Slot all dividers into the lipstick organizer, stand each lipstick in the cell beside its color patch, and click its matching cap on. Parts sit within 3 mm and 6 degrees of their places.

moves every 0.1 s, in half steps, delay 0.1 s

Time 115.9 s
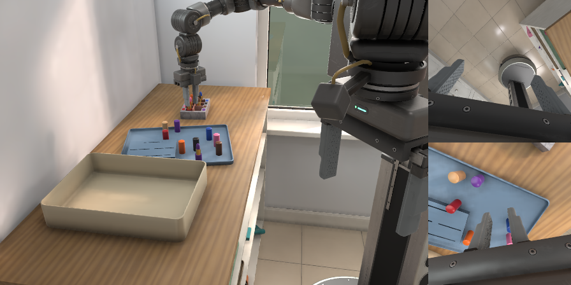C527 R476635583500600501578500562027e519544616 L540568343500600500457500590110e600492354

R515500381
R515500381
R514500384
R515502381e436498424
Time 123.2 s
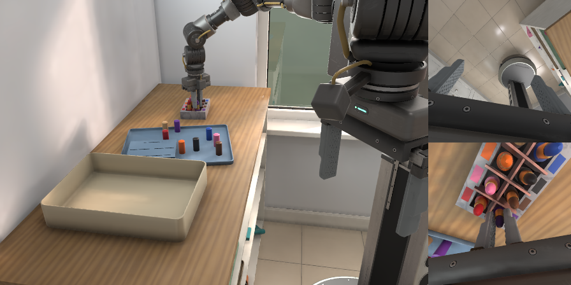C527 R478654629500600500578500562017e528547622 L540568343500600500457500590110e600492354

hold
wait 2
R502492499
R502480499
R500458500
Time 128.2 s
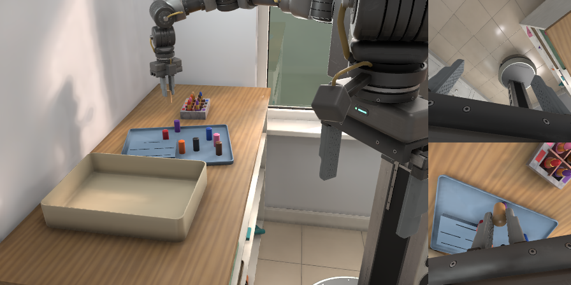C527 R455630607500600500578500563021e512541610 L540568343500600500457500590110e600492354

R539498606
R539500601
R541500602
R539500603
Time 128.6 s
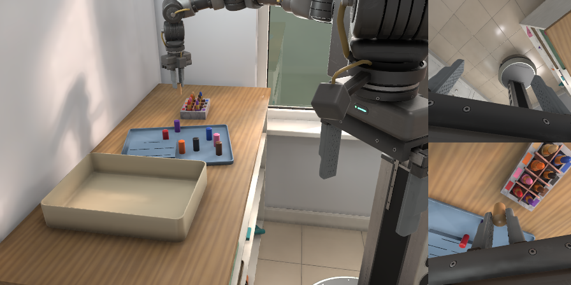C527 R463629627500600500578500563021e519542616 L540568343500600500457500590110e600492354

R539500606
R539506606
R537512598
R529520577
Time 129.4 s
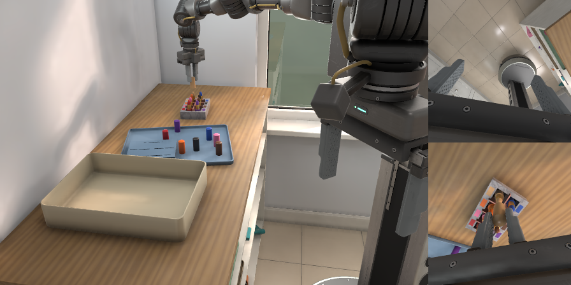C527 R473635655500600500578500562021e518549614 L539568343500600500457500590110e600492354

hold
hold
hold
R500516500
R498532501e498512496
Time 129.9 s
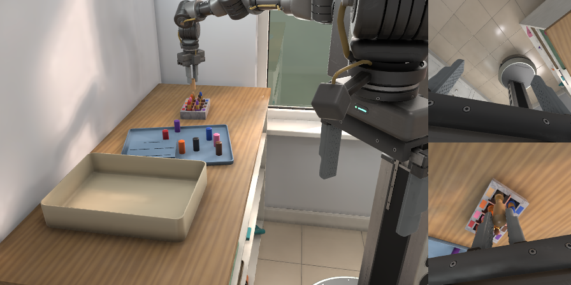C527 R473636655500600500578500562021e518549614 L540568343500600500457500590110e600492354

R498542501e498516496
R497542499e500518496
R500538500e498520496
R500532500e497520495
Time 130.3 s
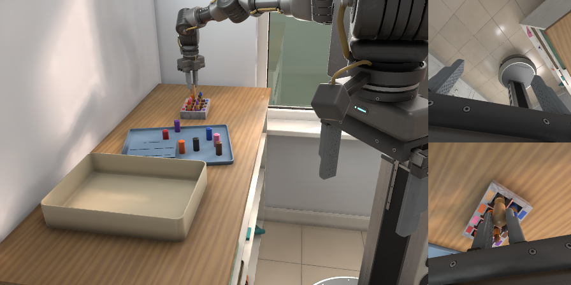C527 R472644655500600500578500562021e517553613 L539568343500600500457500590110e600492354

R501528502e497520495
R500526500e497518495
R500522500e500514496
R500524500e500514496
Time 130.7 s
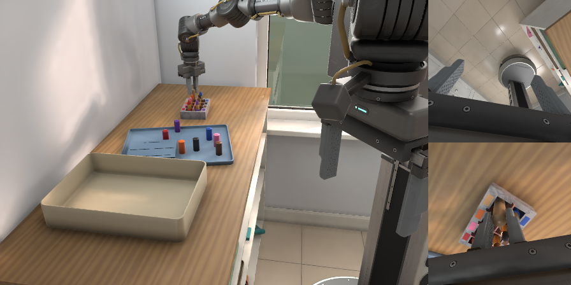C527 R473648655500600500578500562021e516556612 L540568343500600500457500590110e600492354

R500524500e500514496
R500522500e498512496
R498506501
R498490501
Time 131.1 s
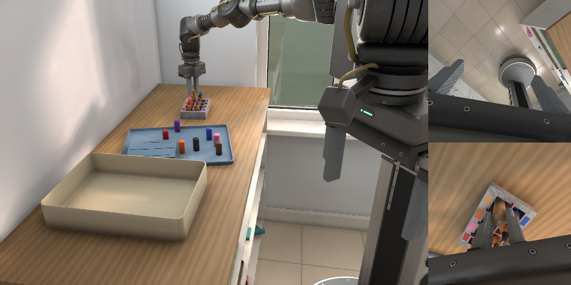C527 R473648655499600501578500562021e516556612 L540568342500600500457500590110e600492354

R500488500
hold
hold
R501494497
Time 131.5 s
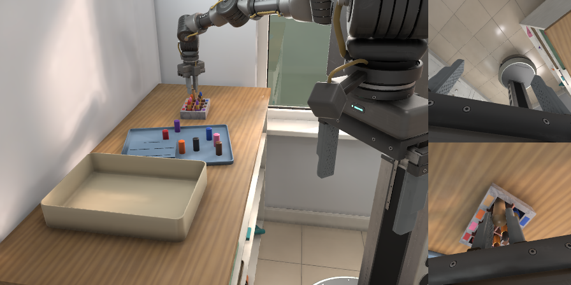C527 R473647655500600500578500562021e517555613 L539568343500600500457500590110e600492354

hold
hold
hold
hold
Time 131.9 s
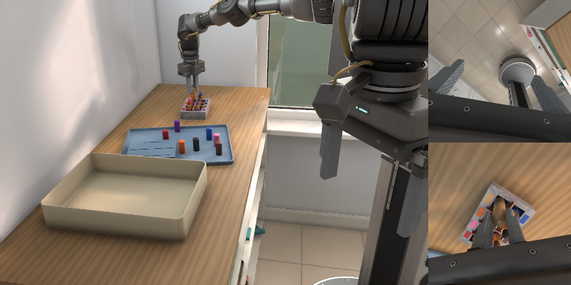C527 R472647655500600500578500562021e517555613 L539568343500600500457500590110e600492354

hold
R502504499
R502510499
R501512502
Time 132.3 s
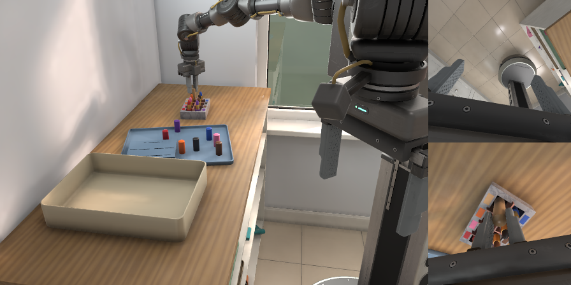C527 R473648655500600500578500562021e516555612 L540568343500600500457500590110e600492354

hold
hold
hold
R500500500500500500510
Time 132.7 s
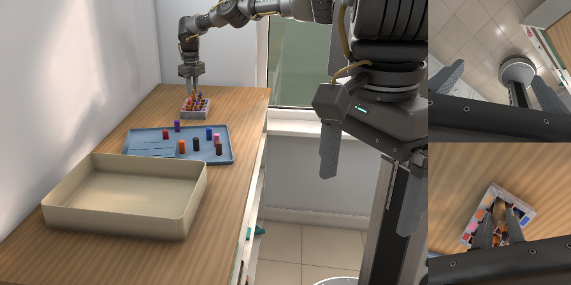C527 R473648655500600500578500562021e516556612 L540568343500600500457500590110e600492354

R500500500500500500509
hold
hold
R500492500
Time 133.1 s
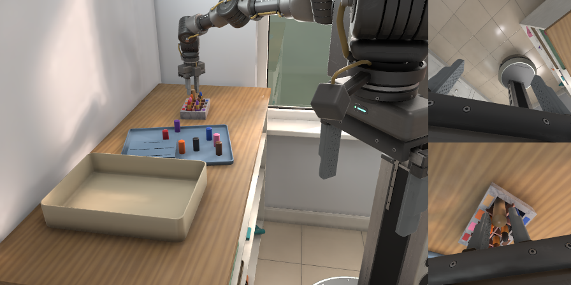C527 R473648655500600500578500562030e517556612 L539568343500600500457500590110e600492354

R500480500
R502460495
R503438487
R509438464500502500500
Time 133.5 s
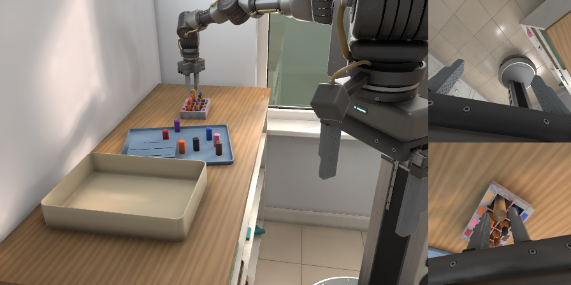C527 R473639654500600500578500562030e519550615 L539568343500600500457500590110e600492354

R517456429
R524474404
R523486393500498500500
R522496391
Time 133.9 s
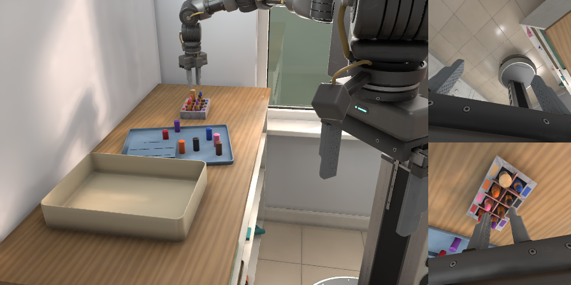C527 R477635638500600501578500562030e532545625 L540568343500600500457500590110e600492354

R522500391
R524502390
R525502392
R524502390
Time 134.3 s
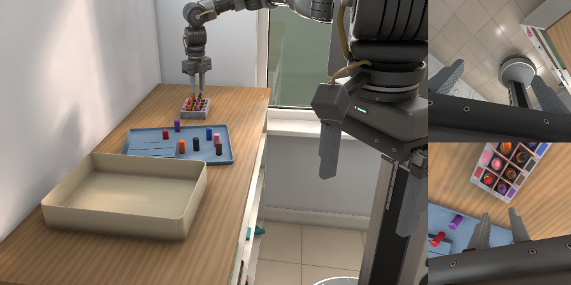C527 R481635617499600501578500562030e537545628 L539568343500600500457500590110e600492354

R524502390
R525502392
R524502390
R525504392
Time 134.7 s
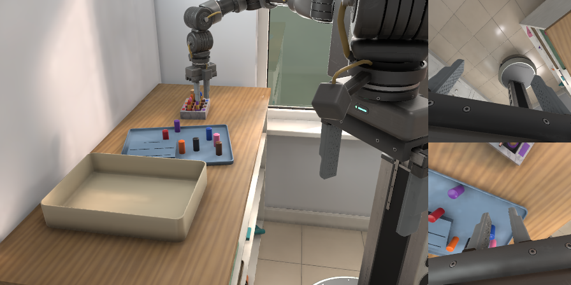C527 R486635596499600501578500562030e533544626 L540568343500600500457500590110e600492354

R525508392
R522516404e452496470
R516524423e454496469
R510528453e467498478
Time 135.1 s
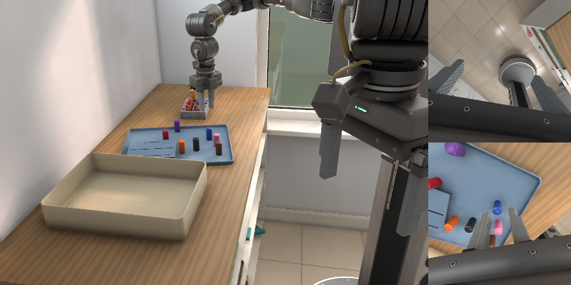C527 R490638577500600501578500562030e524544620 L540568343500600500457500590110e600491354

R506526477
R502518495
hold
R500502500
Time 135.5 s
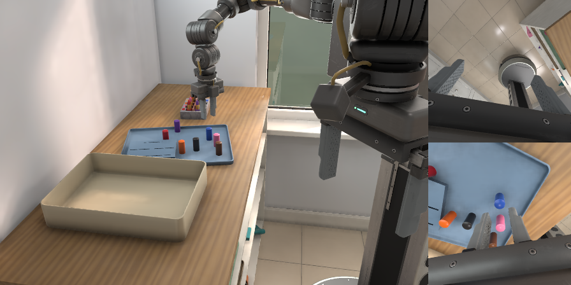C527 R490642574500600501578500562030e521544618 L539568343500600500457500590110e600492354

hold
hold
R500524500
R500548500
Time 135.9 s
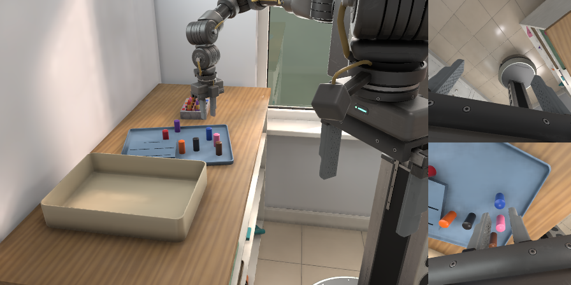C527 R490643574500600500578500562030e521545618 L540568343500600500457500590110e600492354

R501564502
R500560500
R501548502
R500532500
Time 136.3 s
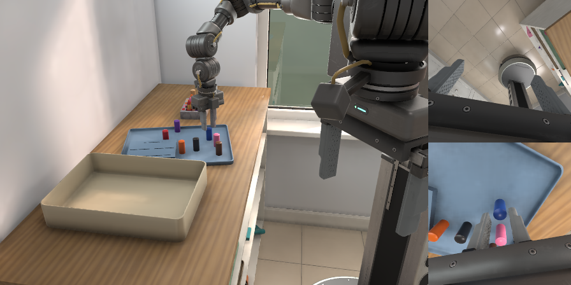C527 R490655574500600500578500562030e518548614 L539568343500600500457500590110e600492354

R500514500
hold
hold
hold
R500500500500500500470
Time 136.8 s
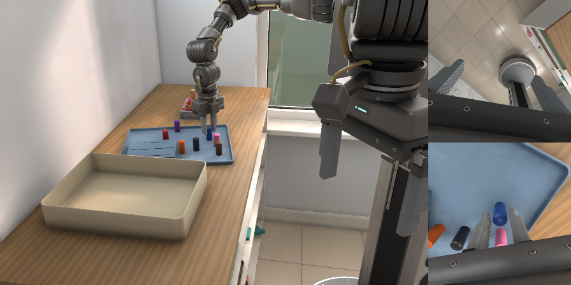C527 R490656574500600500578500562030e517549614 L540568343500600500457500590110e600492354

hold
hold
hold
R500498500
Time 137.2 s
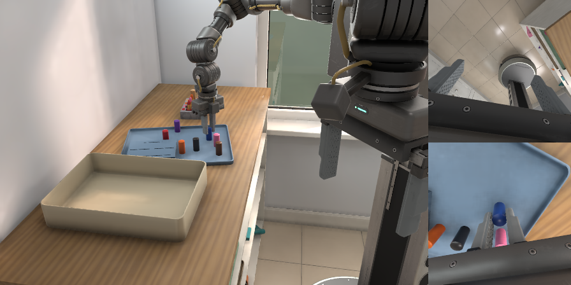C527 R490656574500600500578500562021e517549614 L540568343500600500457500590110e600492354

R500486500
R500470500
R502444499
R500422500
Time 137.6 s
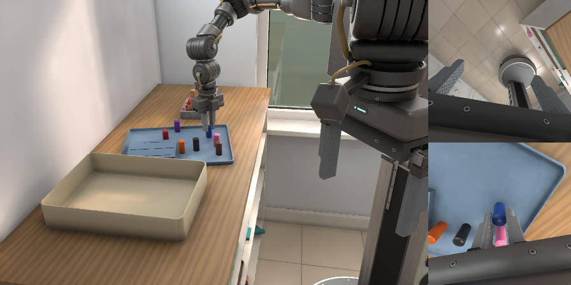C527 R490651574500600500578500562021e519547616 L539568343500600500457500590110e600492354

R501404502
R500400509
R497418539
R492448575
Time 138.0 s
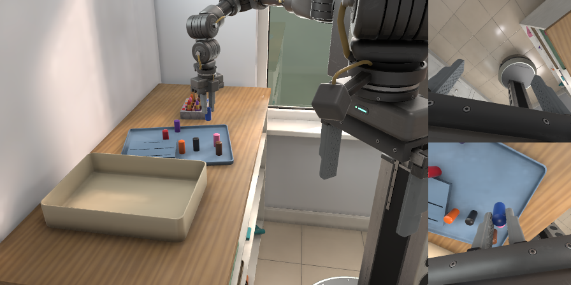C527 R490633577499600500578501562021e525543621 L540568343500600500457500590110e600492354

R490476603
R488490613
R488498613
R488500611e543510519
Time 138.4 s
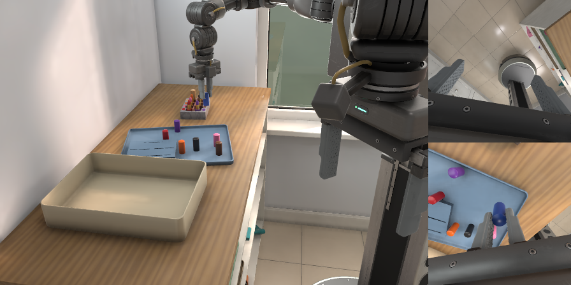C527 R488629598500600500578500562021e537544628 L540568343500600500457500590110e600492354

R488500611e534510515
R488500611e523510511
R488500611e517504507
R488500611e506500504
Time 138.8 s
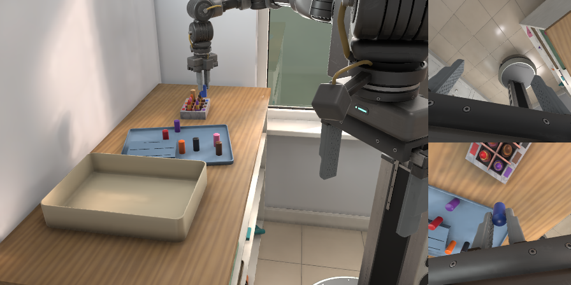C527 R485629619500600500578500562021e542545630 L540568343500600500457500590110e600492354

R488500611e497494499
R486500612
R486504612
R487510605
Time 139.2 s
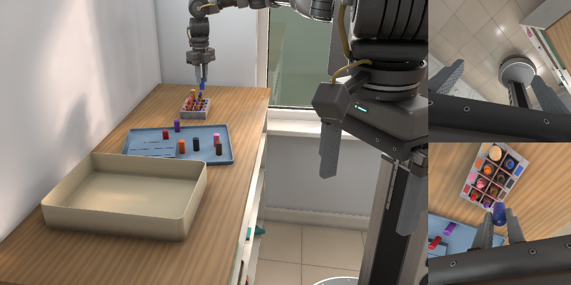C527 R483630641500600499578500562021e539544629 L540568343500600500457500590110e600492354

R490520583
R492526555
R494526529
R498520510
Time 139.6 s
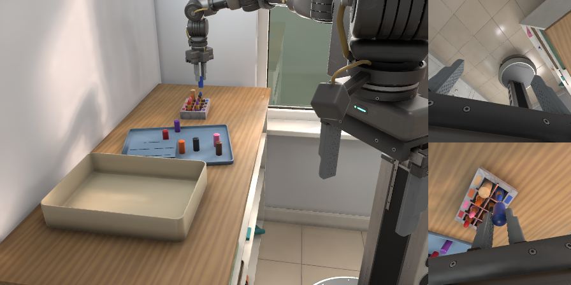C527 R482634654500600500578500562021e532545625 L539568343500600500457500590110e600492354

hold
hold
hold
hold
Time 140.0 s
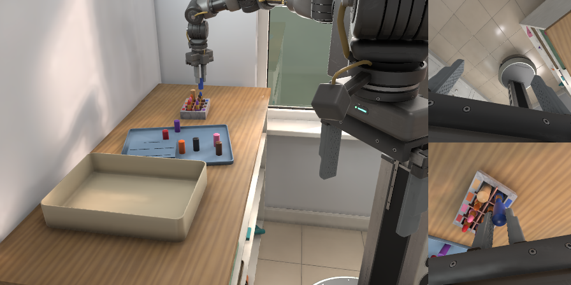C527 R482635654500600500578500562021e531545625 L540568343500600500457500590110e600492354

hold
R497516499
R496532500
R498542501
R498544501
